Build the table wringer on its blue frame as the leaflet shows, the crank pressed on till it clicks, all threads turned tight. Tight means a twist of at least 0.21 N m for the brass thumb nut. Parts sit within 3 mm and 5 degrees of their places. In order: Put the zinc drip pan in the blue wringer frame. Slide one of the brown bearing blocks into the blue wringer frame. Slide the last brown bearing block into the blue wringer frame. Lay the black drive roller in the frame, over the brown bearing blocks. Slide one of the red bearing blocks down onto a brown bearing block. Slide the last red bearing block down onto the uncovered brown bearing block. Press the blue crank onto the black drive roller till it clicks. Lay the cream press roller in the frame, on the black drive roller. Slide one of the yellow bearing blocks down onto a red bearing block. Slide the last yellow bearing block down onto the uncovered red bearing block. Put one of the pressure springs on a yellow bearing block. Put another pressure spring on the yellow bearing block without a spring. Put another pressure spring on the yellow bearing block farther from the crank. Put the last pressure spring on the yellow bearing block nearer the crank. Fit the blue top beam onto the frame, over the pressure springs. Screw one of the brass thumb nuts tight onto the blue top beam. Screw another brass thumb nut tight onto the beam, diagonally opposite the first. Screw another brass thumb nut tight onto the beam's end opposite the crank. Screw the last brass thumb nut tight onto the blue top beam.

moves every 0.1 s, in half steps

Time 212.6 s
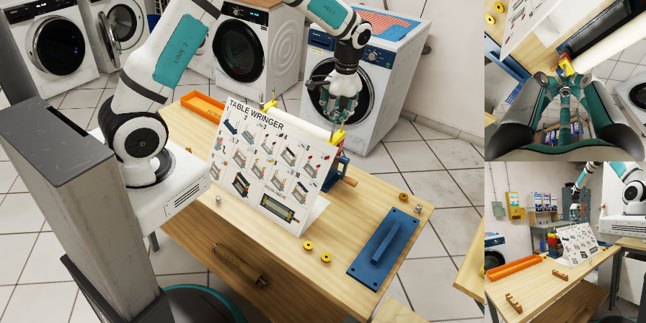C542 R568646467500600500566500575014t500487646i513496647m508513647r490513646l486496647e491534422

hold
hold
R498504496
R497508495
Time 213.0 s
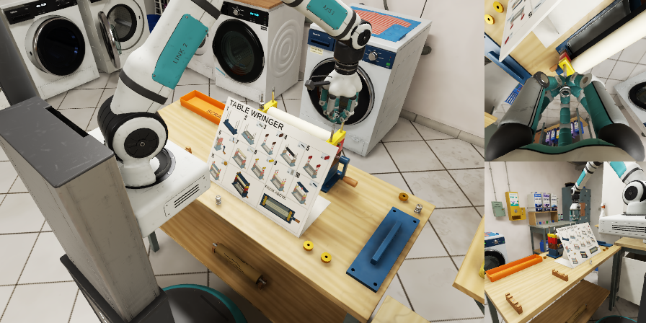C542 R568646467500600500566500575014t500487646i513496647m508513647r490513646l486496647e491534422

R497508495
R498506496r507488493l517506490
R499510498
R497512499
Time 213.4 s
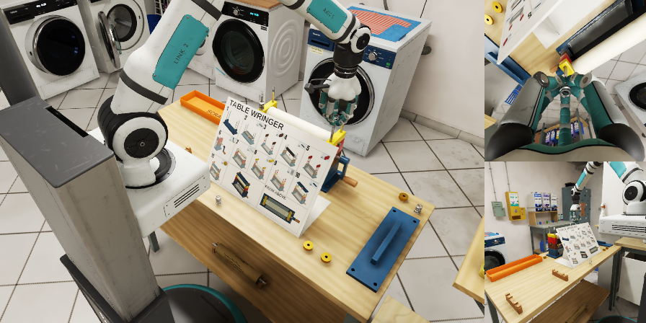C542 R568649466500600500566500575014t500487646i513496647m508513647r490513646l486496647e492534422

R497514499
R499512498
R499506498
R499500498
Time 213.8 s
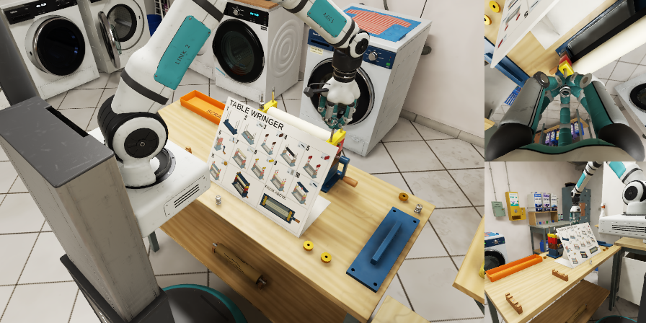C542 R568651466500600500566500575014t500487646i513496647m508513647r490513646l486496647e492535423

hold
Ri489506494m491484489
R499502498
R499518498
R499536498
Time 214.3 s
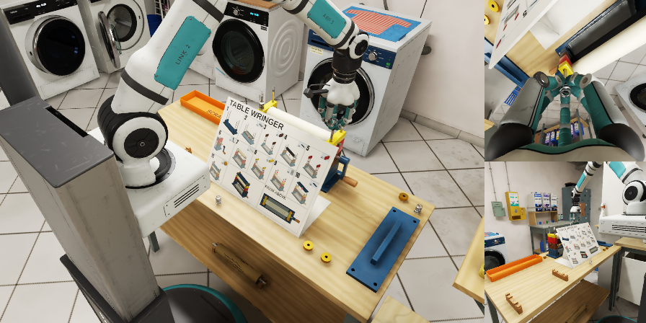C542 R568652466500600500566500575014t500487646i513496647m508512647r490513646l486496647e493536423

R499550498
R499554498
R499542498
R498526496
